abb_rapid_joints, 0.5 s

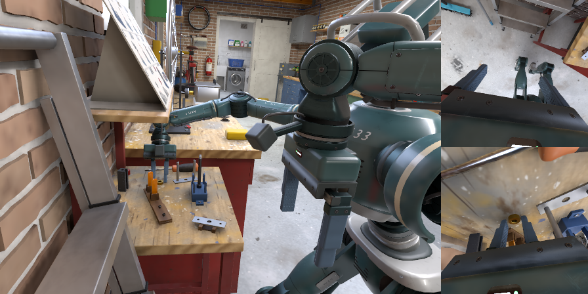R joints 95 49 -112 60 -47 74 -90, 557 -325 17, 0 50 -87, -100 0 0, 29. L joints -11 126 35 123 -50 86 -133, 320 266 227, 0 0 -100, 0 -100 0, 110. Torso joints 301. Base. Camera 491 575 444, -15 -94 -32, -99 13 6
T_ROB_R: MoveAbsJ [94.6,49.3,-111.8,59.7,-47.0,73.8,-90.1], vmax, fine, tool0;
T_ROB_R: g_MoveTo 29.4;
T_ROB_L: MoveAbsJ [-11.0,125.9,35.1,123.0,-49.6,86.4,-133.5], vmax, fine, tool0;
T_ROB_L: g_MoveTo 110.0;
Set_torso [301.1];
Set_base [0.0,0.0,0.0];

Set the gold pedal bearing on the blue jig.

T_ROB_R: MoveAbsJ [95.9,50.4,-111.8,62.2,-47.5,73.2,-88.6], vmax, fine, tool0;
T_ROB_R: g_MoveTo 0.0;
T_ROB_L: MoveAbsJ [-11.0,125.9,35.1,123.1,-49.6,86.5,-133.5], vmax, fine, tool0;
Set_base [-0.1,-0.1,0.0];
